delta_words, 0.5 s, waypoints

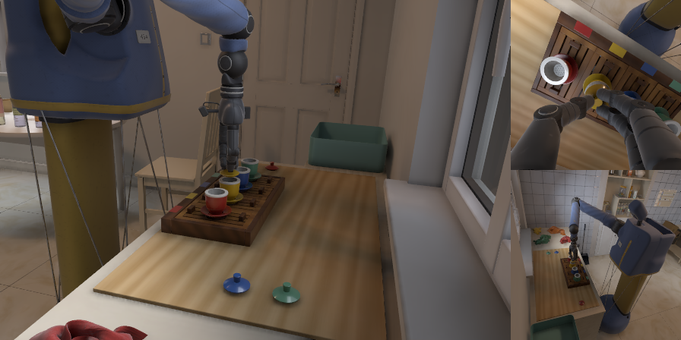R -56 311 1049, 0 100 0, -18 0 98, 2, tips 0 -14 177, 15 10 178, -15 12 179. Base. Camera 475, 1 30 95, 100 -4 0

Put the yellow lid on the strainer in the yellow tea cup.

R right 1 down 19 close 2t500504498i500497499m500496498 B500500500
